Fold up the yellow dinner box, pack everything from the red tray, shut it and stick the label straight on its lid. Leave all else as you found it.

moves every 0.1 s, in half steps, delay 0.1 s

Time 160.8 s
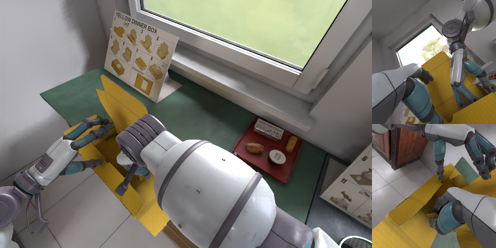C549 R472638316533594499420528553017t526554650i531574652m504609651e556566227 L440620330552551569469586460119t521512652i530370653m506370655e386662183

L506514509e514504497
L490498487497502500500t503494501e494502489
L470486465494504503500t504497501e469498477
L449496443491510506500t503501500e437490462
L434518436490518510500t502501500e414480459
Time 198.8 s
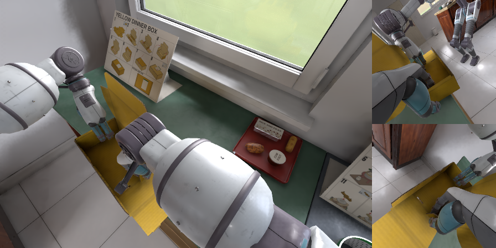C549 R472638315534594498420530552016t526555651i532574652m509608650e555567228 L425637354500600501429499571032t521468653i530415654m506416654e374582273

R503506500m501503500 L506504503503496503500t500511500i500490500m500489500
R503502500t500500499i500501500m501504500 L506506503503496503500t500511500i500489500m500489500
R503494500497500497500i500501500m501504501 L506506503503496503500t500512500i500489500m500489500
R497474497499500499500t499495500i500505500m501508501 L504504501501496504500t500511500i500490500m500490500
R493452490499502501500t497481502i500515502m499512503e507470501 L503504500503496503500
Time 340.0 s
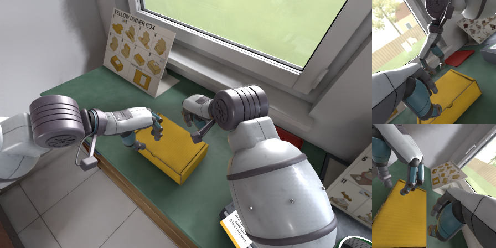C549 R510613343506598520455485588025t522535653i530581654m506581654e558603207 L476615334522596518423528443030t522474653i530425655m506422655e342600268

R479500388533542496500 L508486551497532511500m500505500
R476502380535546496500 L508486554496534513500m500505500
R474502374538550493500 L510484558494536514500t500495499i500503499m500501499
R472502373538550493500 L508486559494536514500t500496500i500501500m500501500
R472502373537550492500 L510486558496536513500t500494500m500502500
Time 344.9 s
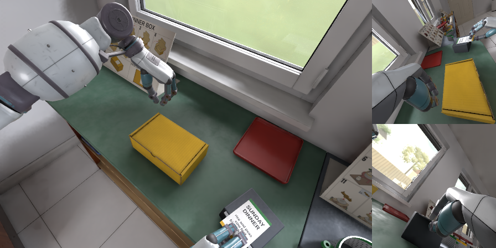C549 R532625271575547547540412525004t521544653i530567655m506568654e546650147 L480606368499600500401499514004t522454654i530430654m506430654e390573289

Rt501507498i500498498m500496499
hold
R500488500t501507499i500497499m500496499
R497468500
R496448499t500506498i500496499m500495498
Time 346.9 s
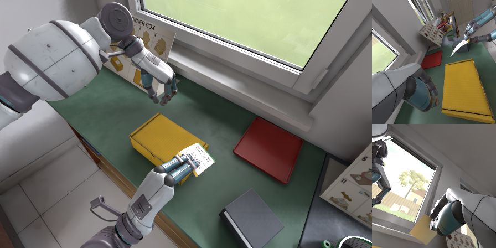C549 R502601308565524572529405506000t522547652i530565654m506564654e531644182 L480606368499600500401499514004t522454654i530430654m506430654e390573289

R439522580513488496500e453484555
R440526576e446484554
R452524559503496500500e452488542
R474516534e473492524
R491508511
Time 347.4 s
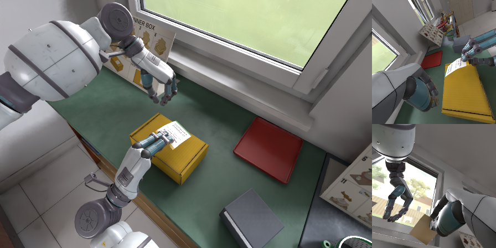C549 R486606328560515578526403499000t522547652i530565654m506564654e519640197 L480606369499600500401499514004t522454654i530430654m506430654e390573289

hold
hold
hold
hold
R501506501490498496500
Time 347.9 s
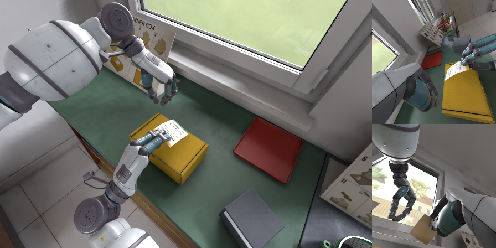C549 R485606330560515579526403499000t522547652i530565654m506564654e518640198 L480606368499600500401499514004t522454654i530430654m506430654e390573289

R501510501480494491500
R501510499477492489500
R501510499477492489500
R501510501477494489500
R500508503479494490500
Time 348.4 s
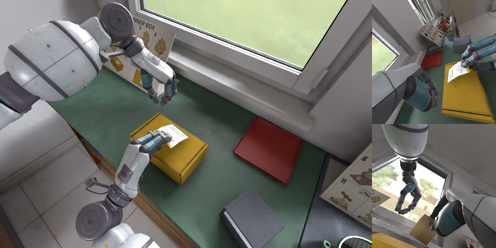C549 R485609330558524578518403516000t522547652i530565654m506564654e523640195 L480606368499600500401499514004t522454654i530430654m506430654e390573289

R500506500486496494500
R501504499494498497500
hold
hold
hold
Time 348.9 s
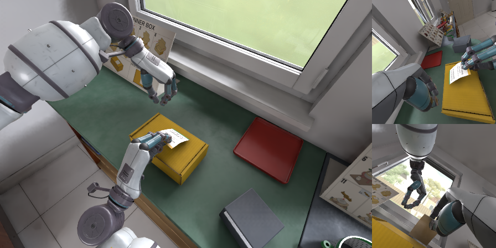C549 R485611330557528577513404525000t522547652i530565654m506564654e525640194 L480606368499600500401499514004t522454654i530430654m506430654e390573289

R499516499499500501500 L523510472
R499532496497500500500e501504493 L544518442
R499534496496500501500e501504493 L557526427
R501522499497500503500 L555522431
R501516501496500504500 L554522432
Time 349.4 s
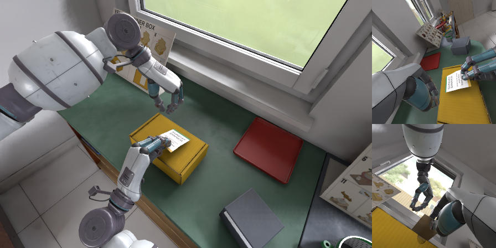C549 R485615329557529577513404526000t522547652i530565654m506564654e525640193 L488609359499600500401499514004t522454654i530430654m506430654e388578288

R501514501494500503500 L548520438
R500508500 L533514459
R500504500499500501500 L516508482
L504500496
hold
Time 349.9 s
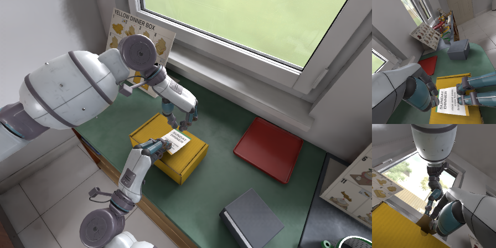C549 R485619329556533576516406529000t522547652i530565654m506564654e524641192 L498614346499600500401499514003t522454654i530430654m506430654e388584286

hold
hold
L497524497e490506499
L496546493
L496550493
L499536496
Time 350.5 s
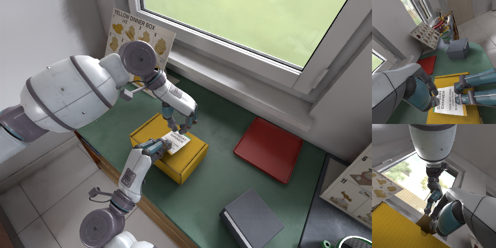C549 R485619329556533576516406529000t522547652i530565654m506564654e525642192 L497619345499600500401499514003t522454654i530430654m506430654e386587285

L499524499
L500516500
L500514500
L500518500
hold
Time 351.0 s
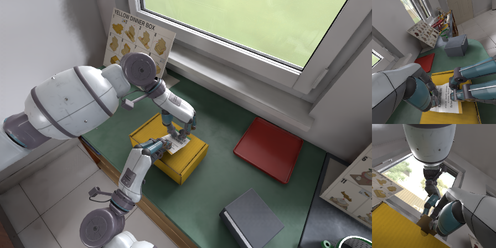C549 R485619329556533576516406529000t522547652i530565654m506564654e525641192 L497624345499600500401499514003t522454654i530430654m506430654e386589285

Rm500496498 Lt499500499
hold
hold
Rt500505499i500497499m500497499 L500520500t499499500
Rt500502500i500499500m500499500 L500524500t499499500
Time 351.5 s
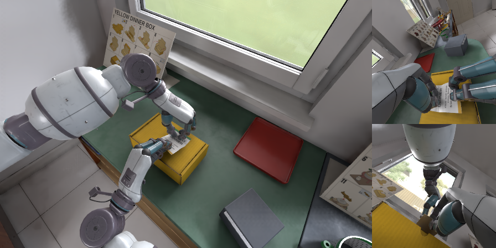C549 R485619329556533576516406529000t522547652i530565654m506564654e525641192 L497624345500600500401500514004t522455653i529431654m506431654e386589285

Rt500499500i500501500m500501500 Lt500496499i500502500m500501500
L500526500t500493498i500504499m500502499
Ri500501500m500502500
Rt500499499i500502500
Rt500497499i500504500m500504500 Lt500498499
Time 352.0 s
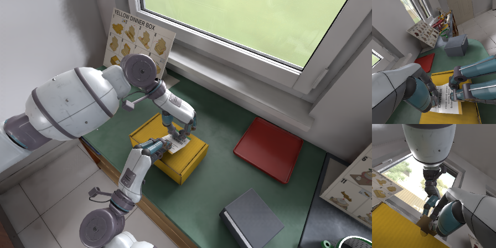C549 R485618329556533576516406529000t522545653i530566654m506565654e525642192 L498624345500600500401500514000t522451652i529433654m506432653e386589284

Rt499493500i500509500m500509500 Lt500499500i500501500
Rt499492500m500510500
Rt499493500
R499502501494500506500t499495500i500503500
R497500497487500510500 Li501500500m500499501
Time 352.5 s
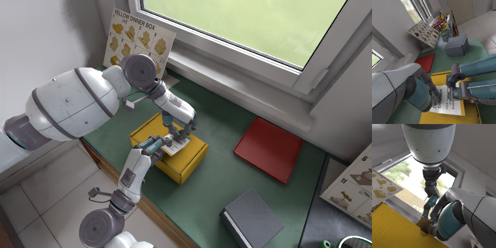C549 R485618329556533576516406529019t522536653i530575654m506576654e524642192 L498624345500600500401500514000t522450652i529433654m506432653e386589284

R494500494482500513500i500501501 Lt500501500i500499500
R493498493480500514500t498499501
R490498490482500515500t498501500e487502501 Lt500502501
R501502504507500496500t498503500e506498500 L500502503500500500500t500500501
Lt499500500
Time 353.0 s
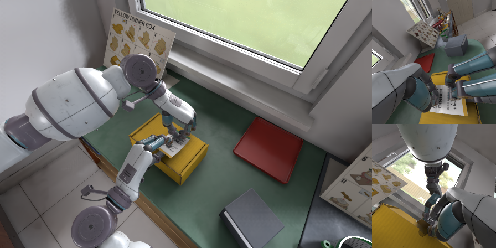C549 R485619328552548570526413541023t522533654i530576655m506576654e522643192 L498624345500600500401500514000t522450652i529433653m506433653e386589284

R504508504t499503499
Rt500501500
Rt500501500 Lt500499500i500501500m500501500
Rt500501500 Lm500499500
Rt501501500 L500508500
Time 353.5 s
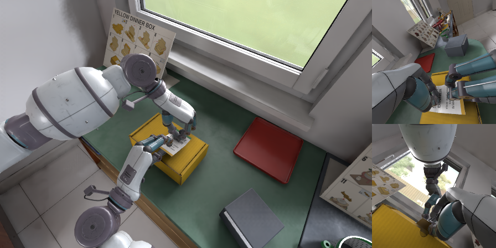C549 R485619329554542573522409536019t520537653i530576655m506576654e523642192 L498624345500600500401500514000t522451652i529433654m506432654e386589284

L500518500t500501500i500499500
R501500501494500503500 L500524500
R503498503483500511500
R503496506474500520500 Lt500499500
R504496507473500521500 Lt500497500i500501500m500501500
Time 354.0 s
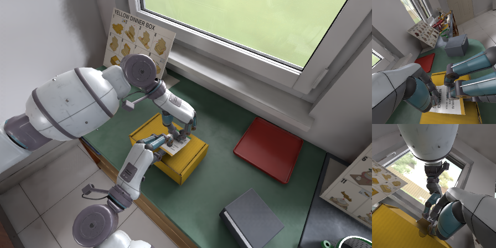C549 R485618329552550570526413542018t522537653i530576655m506576654e522642192 L498624345500600500401500514000t522451652i529433653m506432653e387589284

R504498507473500521500e483494517 Lt500496499i500502500
R504498507473500521500e483490523
R504498507472500523500e480490523 Lt500498499
R504500507472500523500e476490524 Lt500499500i501500500m500499500
R503500506473500521500e477488525 Lt500501500i500499500
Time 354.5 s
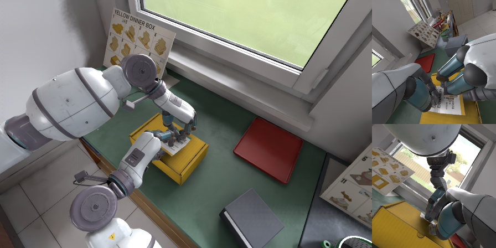C549 R486618330540574555541432561018t521538653i530576655m506576654e517641196 L498624345500600500401500514000t522450652i529434654m506433653e387589284

R503502506476500518500 Lt500501501m500499501
R501500504479500515500 Li500498501m500499501
R499502501484500513500 Lt500499500i500499500
R497504500489500508500
Rt500501500 Lt500501500i500499500
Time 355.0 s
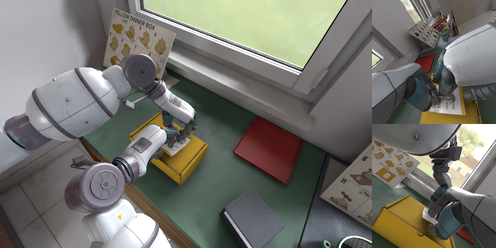C549 R485619329528587540549451572018t521538653i530576655m506576654e512639201 L498624345500600500401500514000t522450652i530433654m506432654e387589284

Rt500502500 Lt500502501
R501502504 Lt500501500
Rt500501500 Lt500500501i500500501
hold
hold
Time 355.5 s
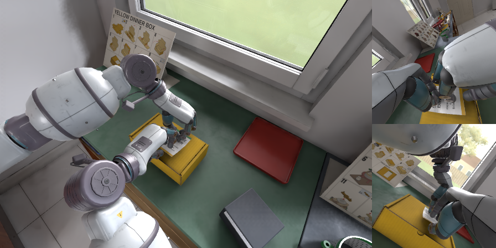C549 R485619329528588539550452573016t521540653i530576655m506576654e511638202 L498624345500600500401500514000t522450652i530433654m506432654e387589284

R503506506 Lt500501500i500499500
R504508507 Lt500502500
R503506506 Li500498500
Lt500502501
Lt500502501
hold
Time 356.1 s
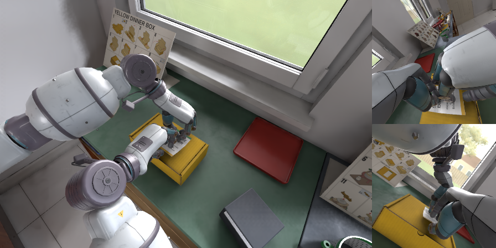C549 R486619330528588539550452573016t521540653i530576655m506576654e511638202 L498624345500600500401500514000t522450652i530433654m506432654e387589284

R494502494
R486500480
R482494459e499512484 Lt500503501
R483488438e506518477
R503476418e520520466
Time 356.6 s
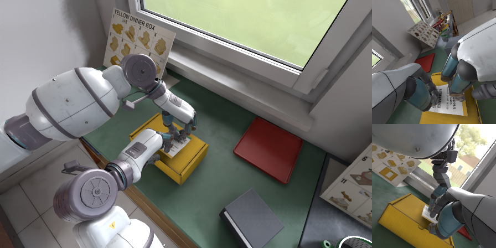C549 R482617321528588539549452572016t521540653i530576655m506576654e511641199 L498624345500600500401500514000t522450652i530433654m506432654e387589284

R529468404e533522456
R550458397499502501500e544518454
R556458394e547516454
R556458397e547510456
R553462403e543508461
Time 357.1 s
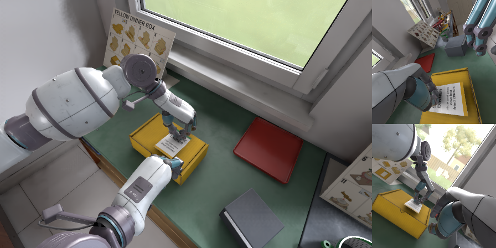C549 R492607294527587540550451572016t521540653i530576655m506576654e522646186 L498624345500600500401500514000t522450652i530432654m506432654e387589284

R540472429e531504475
R523486466
R507498493
R503502503
hold
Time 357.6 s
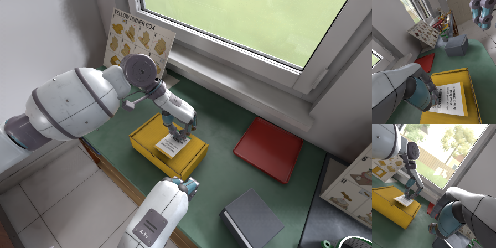C549 R497603284528588539550452572016t521540653i530576655m506576654e526647182 L498624345500600500401500514000t522450652i530432654m506432654e387590284

hold
L500508500
L500492500
L494478494
L487468484m500499500
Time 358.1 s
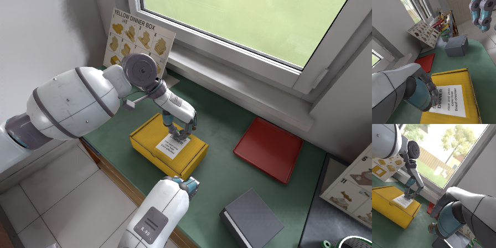C549 R498603284528588539550452572016t521540653i530576655m506576654e526647182 L498623345500600500401500514000t522452653i530432654m506431654e387589285

L475476469t500502500i500499500
L469492460i500499501
L477504474
hold
hold
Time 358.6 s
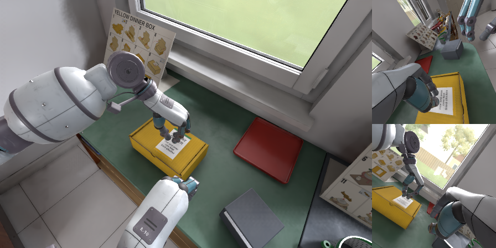C549 R498603284528588539550452572016t521540653i530576655m506576654e526647182 L492620339500600500401500514003t521454653i530430655m506431654e378591283

R501500499 L500522497
R500498497 L496538493
R500500497 L496538493
L499518499
L500516500
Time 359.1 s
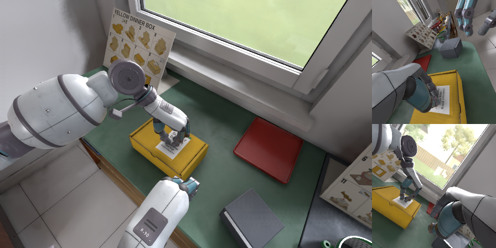C549 R498603284528588539550452572016t521540653i530576655m506576654e527647182 L492624338501600500401501514003t521454653i529431655m506431654e377593282

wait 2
Li501499500
Lt500499501
R499500501 Li501499500
R497498500 Li500499500
hold
R501502501 Lt500501500
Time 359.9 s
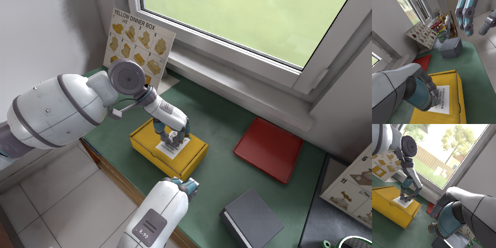C549 R497602283528588539550452572016t521540653i530576655m506576654e526647182 L492624338500600500401500514002t521453654i530430655m506431654e377593282

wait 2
L500502500t500501500
L499490501
L494482494t501502500
L489478486t500501500
L477486472
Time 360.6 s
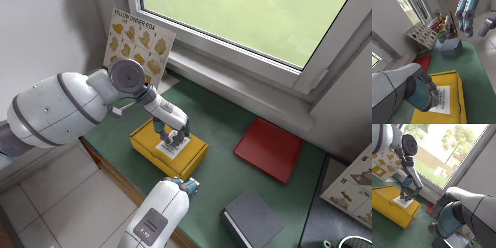C549 R498603284528588539550452572016t521540653i530576655m506576654e526647182 L491622337500600500401500514003t521454653i530430654m506431654e376592282

L470496465t500499500
L477508472
L489514486
L497520497
L500522500
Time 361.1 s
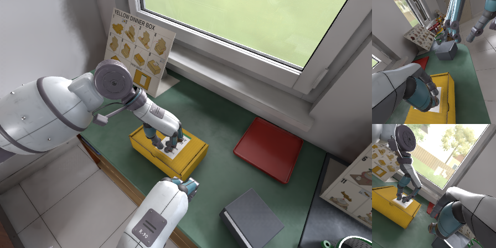C549 R497602283528588539550452572016t521540653i530576655m506576654e526647182 L486622331500600500401500514003t521453653i530430654m506431654e369594280

L501520499
L500514500
hold
Lt501501500
Li500501500
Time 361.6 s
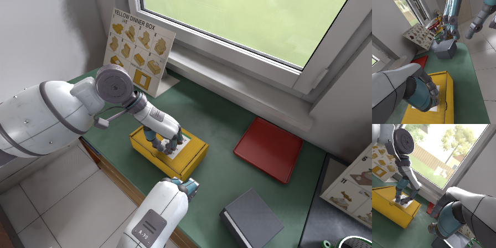C549 R498602283528588539550452572016t521540653i530576655m506576654e526647182 L486625331500600500401500514002t521453653i530430655m506431654e369595280

hold
L500510500t501501500
L500500500
L503486503i499500500e500486506
L514476520
L531474540
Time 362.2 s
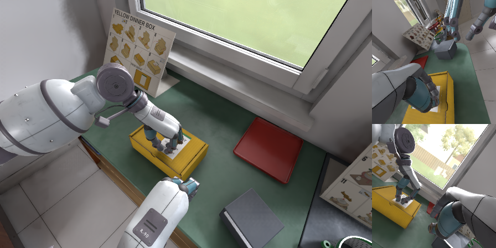C549 R498602284528588539550452572016t521540653i530576655m506576654e526647182 L487622332500600500401500514003t522454653i529431654m506431654e370593281

L549488561
L559498574i501500500
L549506564t499500500
L532512541
L513518518
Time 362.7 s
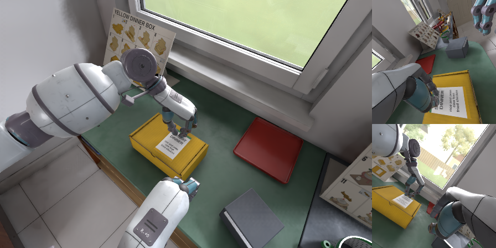C549 R498603284528588539550452572016t521540653i530576655m506576654e526647182 L499622347500600499401500514003t521454653i530431654m506431654e390588285

L503520506
L499518501
L500514500
hold
hold
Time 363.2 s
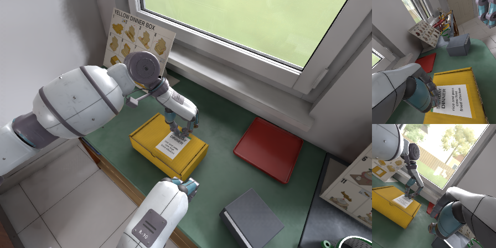C549 R498602283528588539550452572016t521540653i530576655m506576654e526647182 L500624347500600500401500514003t521454653i530431654m506431654e390589285

Rt500497500i500503500m500503500 L500486503t500504500i499494500m500495500
Rt500493500i500507500m500507500 L496458504500498500500t501509500i499489500m500492500e491478508
Rt500490500i500510500m500510500 L473434513500494500500t501511500i500488500m500489500e475468511
Rt500489500i500511500m500511500 L445430521500490500500t500511500i500490500m500489500e458470508
Rt500489500i500511500m500511500 L421436531500484500500t500510500i500491500m500489500e442474504
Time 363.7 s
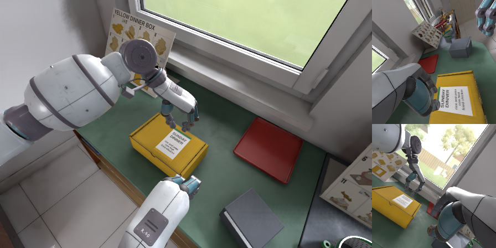C549 R498603283528588539550452572036t521530653i530586655m506586654e526647182 L494613350500600500401500510026t522465653i530418654m506419654e386584286

Rt500489500i500511500m500511500 L405446541500480500500t500511500i500490500m500489500e431476501
Rt500491500i500508500m500508500 L398452545499480499500t500511500i500489500m500489500
Rm500505500 L397454546499480499500t500511500i500489500m500490500
L398452545500480500500
Ri500501500 L398452542500480500500
